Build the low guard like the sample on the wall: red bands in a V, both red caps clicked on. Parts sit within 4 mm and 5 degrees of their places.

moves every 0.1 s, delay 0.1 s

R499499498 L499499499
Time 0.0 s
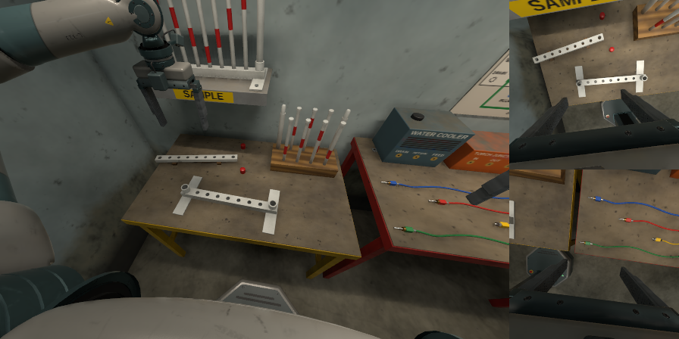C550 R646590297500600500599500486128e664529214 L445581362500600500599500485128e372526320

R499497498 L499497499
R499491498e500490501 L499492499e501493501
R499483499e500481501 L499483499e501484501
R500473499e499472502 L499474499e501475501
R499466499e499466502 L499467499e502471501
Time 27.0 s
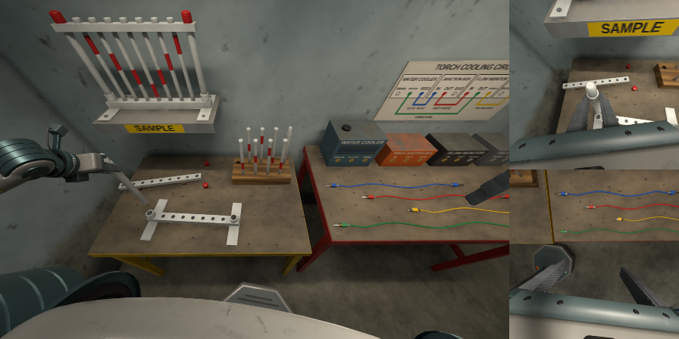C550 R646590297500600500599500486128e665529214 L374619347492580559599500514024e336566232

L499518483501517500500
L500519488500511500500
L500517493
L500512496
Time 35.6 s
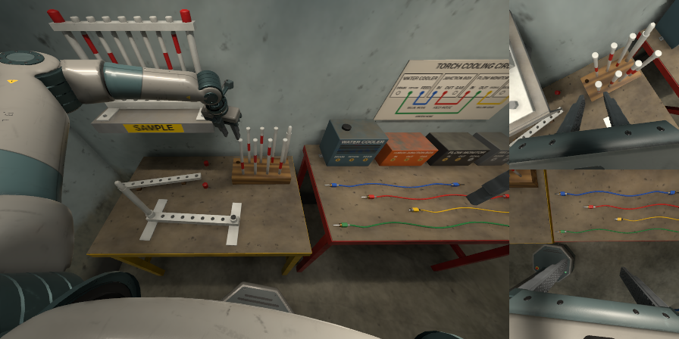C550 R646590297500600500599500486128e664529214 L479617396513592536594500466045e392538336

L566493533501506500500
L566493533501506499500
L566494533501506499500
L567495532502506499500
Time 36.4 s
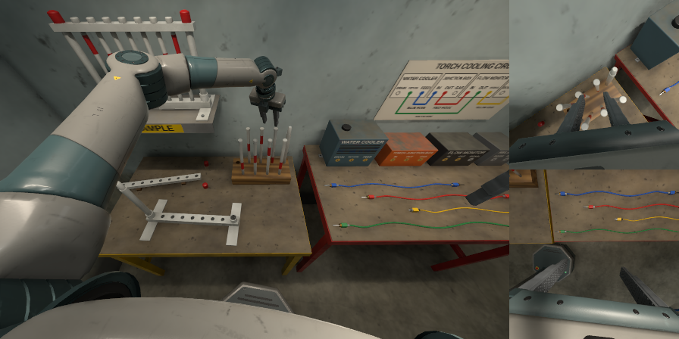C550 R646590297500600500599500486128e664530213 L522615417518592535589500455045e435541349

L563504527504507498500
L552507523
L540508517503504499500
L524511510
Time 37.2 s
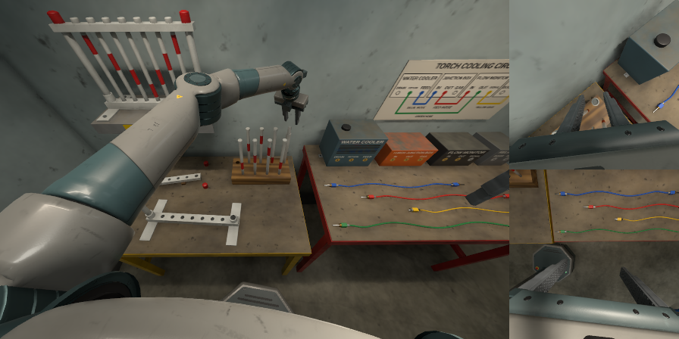C550 R646590297500600500599500486128e664529213 L546620427523590536585500447045e466551346

hold
hold
hold
hold
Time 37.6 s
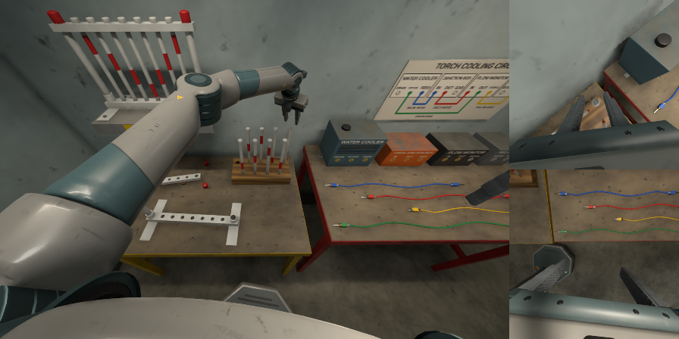C550 R646590297500600500599500486128e664530213 L546621428523590537585500447045e467551346

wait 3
L497499498
hold
hold
L498498498
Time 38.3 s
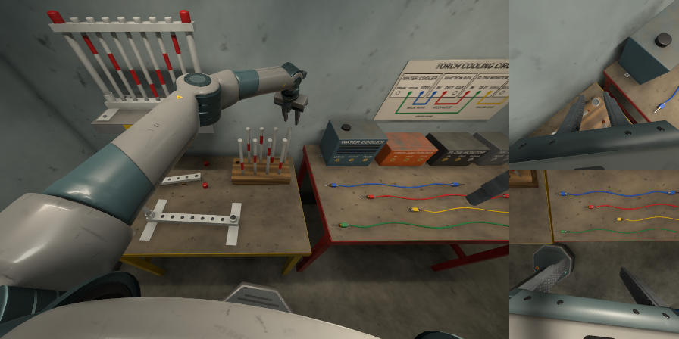C550 R646590297500600500599500486128e664530213 L546621428523590537585500447045e466551346

L498498498
hold
hold
L499503498
L499508497500500499497
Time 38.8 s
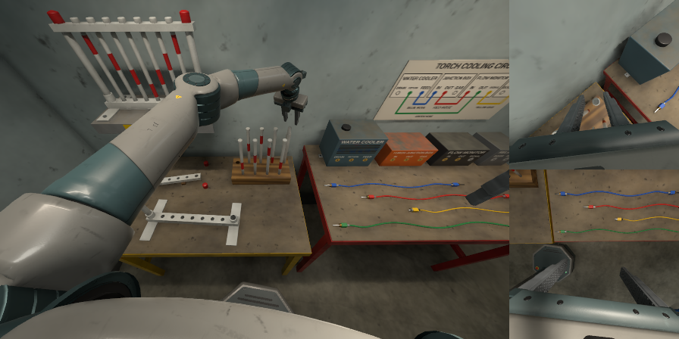C550 R646590297500600500599500486128e664530213 L546621428523590537585500447045e466551346

L499519497
L499529497
L499540498
L499545498501500500496
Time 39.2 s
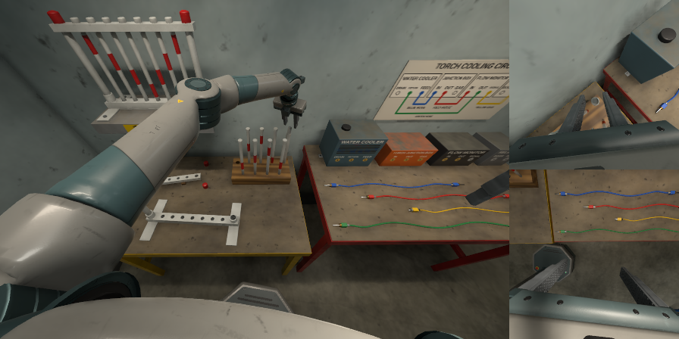C550 R646590297500600500599500486128e664530214 L546627427523590537585499447042e466554347

L499546498
L498543498
L498534498
L499523498
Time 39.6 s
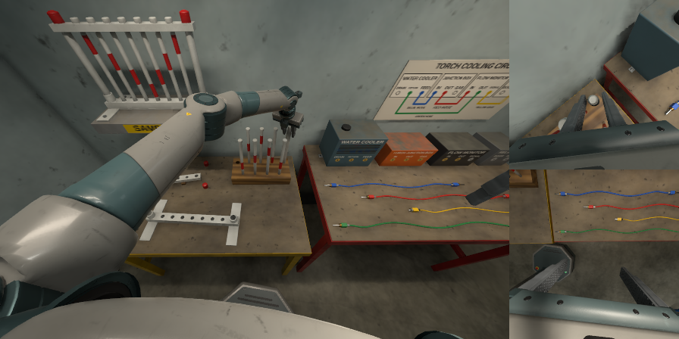C550 R646590297500600500599500486128e664530213 L546641427523590537585500447038e468562345

L499512498
L499505498
hold
L498500498500500500462
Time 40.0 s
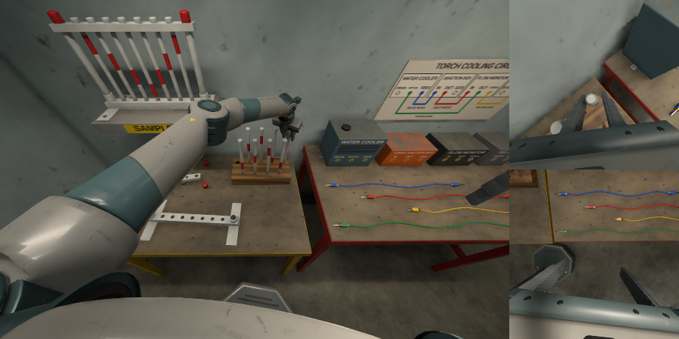C550 R646590297500600500599500486128e664530213 L546646427523590537585500447038e469566345

hold
hold
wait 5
L498493499
L498484499
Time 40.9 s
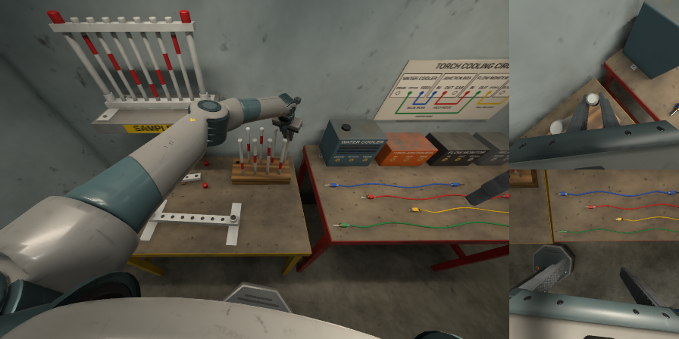C550 R646590297500600500599500486128e664530214 L546646427523590537585500447024e469566345

L499469499
L499454498
L500448495
L500449490500498500500
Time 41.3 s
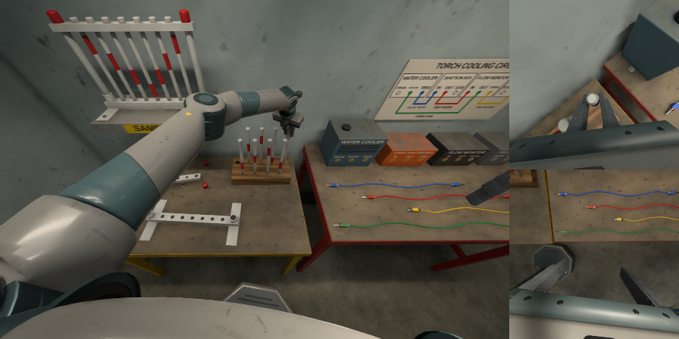C550 R646590297500600500599500486128e664530213 L546638427523590537585500447024e468562345

L504455476500494500500
L506460462500489499500
L507466446500485499500e487460502
L503470435500481499500e490460501
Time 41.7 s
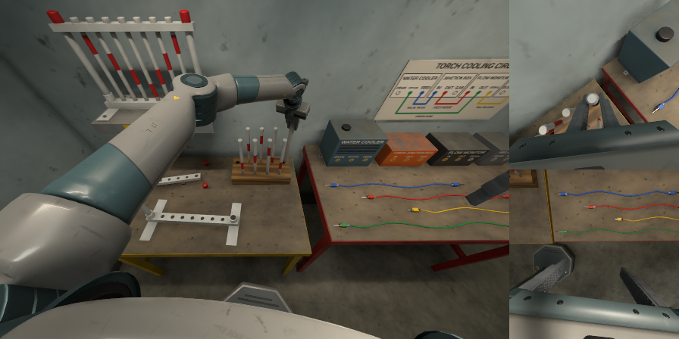C550 R646590297500600500599500486128e664530213 L548624420520590539588500453024e464552347

L492476430500479500500
L479483429500477500500
L463491434499477500500
L451498439499477500500
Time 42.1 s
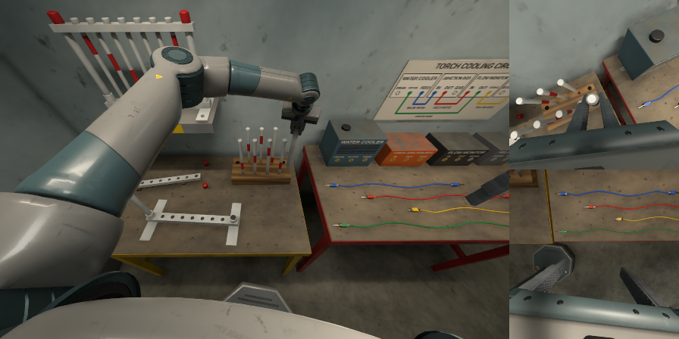C550 R646590297500600500599500486128e664530214 L545617399512589543597500474024e458539347

L442502444499477500500
L438503446499478500500
L437502447499479500500
L436501447499480500500
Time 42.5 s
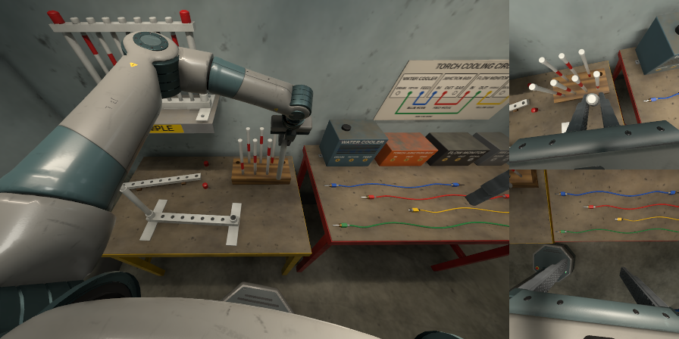C550 R646590297500600500599500486128e664530213 L529618382502590544600499498024e447533347

L436499448499480501500e468488497
L435497449500480501500
L435497449499480501500
L435498449499481500500
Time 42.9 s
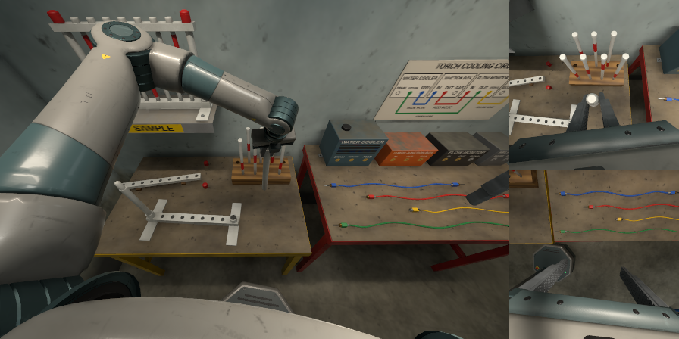C550 R646590297500600500599500486128e664530214 L510618366492590543598499519024e436529347

L435502449499481500500
L436506449500482500500
L438510449500483501500
L442513451499484501500e476508497
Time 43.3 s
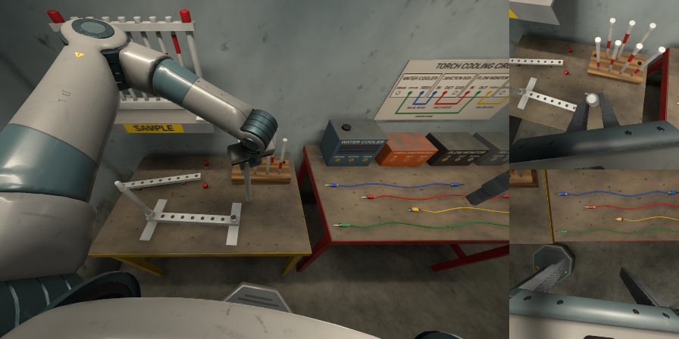C550 R646590297500600500599500486128e664529214 L490619351485590541593499537024e425528346

L452516459499486501500
L462517468499489501500
L477518480
L487517489
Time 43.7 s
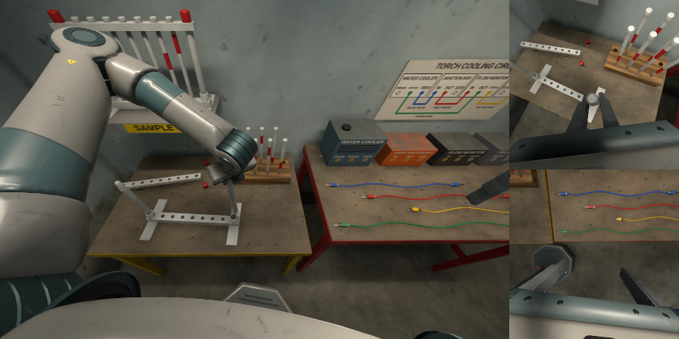C550 R646590297500600500599500486128e664529214 L476623339478590538587499550024e419531345

L494512495
hold
hold
L499499498
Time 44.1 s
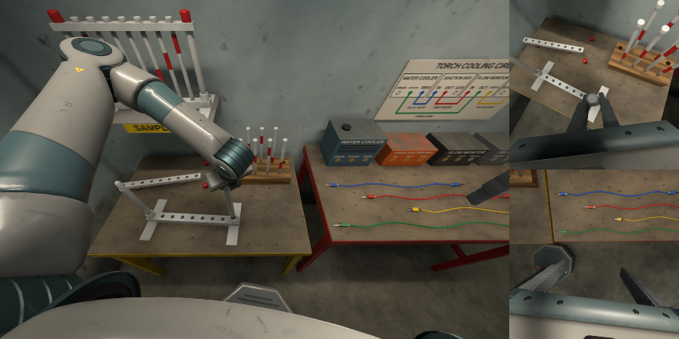C550 R646590297500600500599500486128e664529214 L474628338477590537586500552024e418535345

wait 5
L500499500
hold
hold
hold
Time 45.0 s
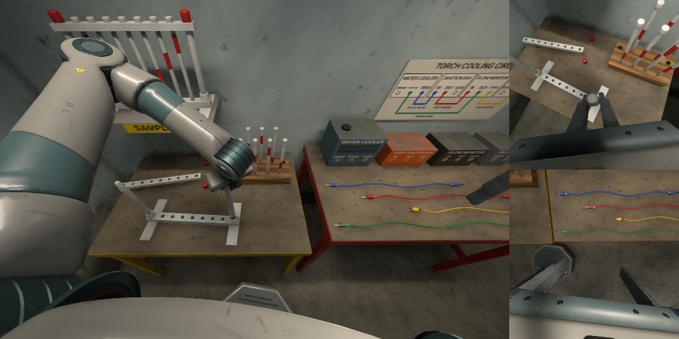C550 R646590297500600500599500486128e664529214 L474628338477590537586500551024e418535346

hold
L499499498
L499500498
L499502498
L499503499
L499504499
L499505499
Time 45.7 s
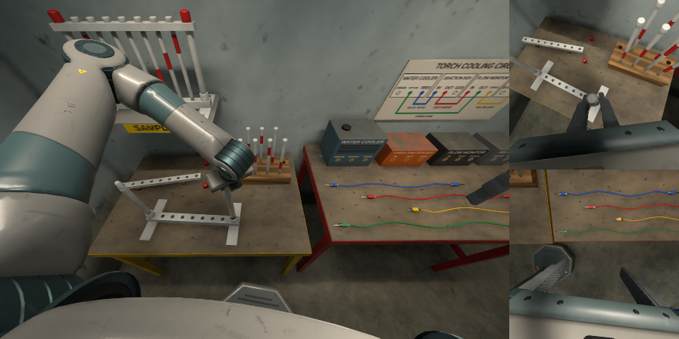C550 R646590297500600500599500486128e664529214 L474629338477590537586500551024e418536346

L499506499
L499506499
L499506499
L499505499
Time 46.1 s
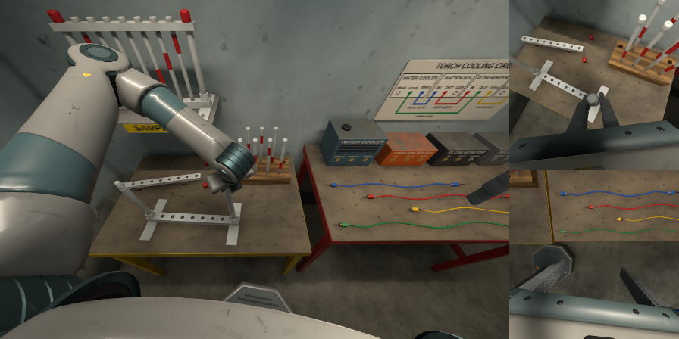C550 R646590297500600500599500486128e664529214 L474631338477590537586500552024e419538346

L499505499
L499505498
L499505499
hold
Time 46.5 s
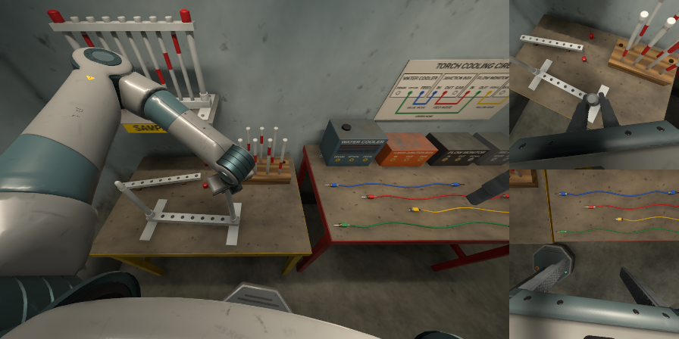C550 R646590297500600500599500486128e664529214 L474633338477590537586500552024e419540347

hold
hold
hold
L499502498
L499508498
